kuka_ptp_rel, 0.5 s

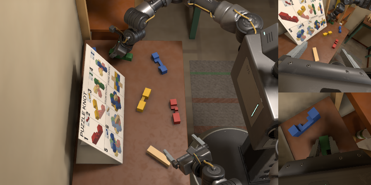R joints 78 56 -85 97 -71 -34 -31, 603 -448 840, 46 -20 -86, -40 -92 0, 29. L joints 72 63 -51 143 -51 2 -75, 416 150 1062, 30 -81 -51, -93 -36 1, 110. Torso joints 676. Base. Camera 657 687 2440, -8 -49 -87, -99 14 1

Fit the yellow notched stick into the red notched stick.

R: PTP_REL {A1 1.68, A2 0.11, A3 0.63, A4 1.36, A5 -2.99, A6 0.72, A7 1.95}
R: GRIP(0.0)
L: PTP_REL {A1 -0.06, A2 0.13, A3 0.04, A4 0.06, A5 0.08, A6 0.04, A7 -0.04}
